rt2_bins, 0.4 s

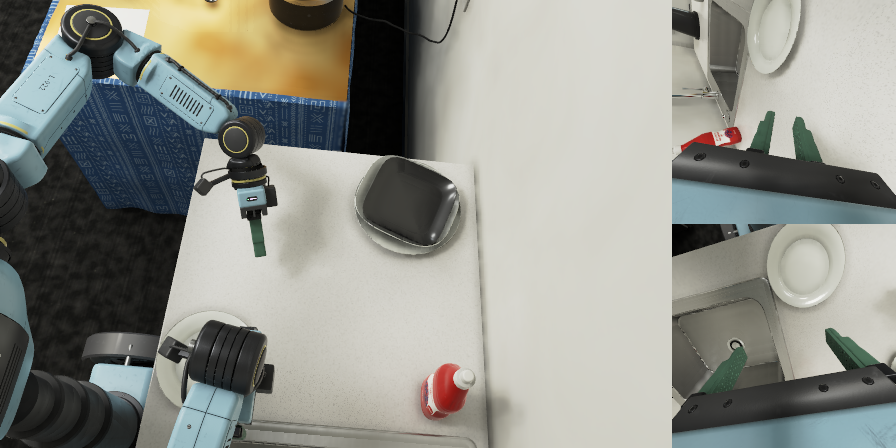R 421 18 1120, 0 0 -100, 0 100 0, 110. L 398 296 997, 21 -72 -66, -18 64 -75, 27. Camera 505 -106 1924, 3 45 -89, 99 7 7

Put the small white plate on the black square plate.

0 128 128 128 128 128 128 0 87 81 118 128 128 81 193
